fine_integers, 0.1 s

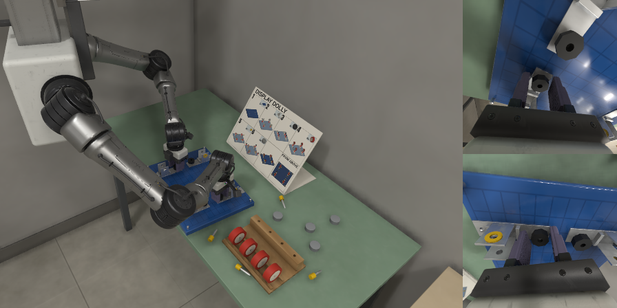R 486 -225 47, -1 0 -100, -90 -44 1, 36. L 373 -2 47, 0 0 -100, 45 -89 0, 36. Base. Camera 114 -1117 1052, 32 70 -63, 93 -37 6
48576,-22540,4719,26659,-16557,-79,3603,37286,-167,4668,-30507,-7312,0,3603,0,0,0

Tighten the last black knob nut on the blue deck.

48570,-22536,5984,26765,-16389,-75,4207,37319,-181,5931,-30452,-7541,3,3603,-14,3,0
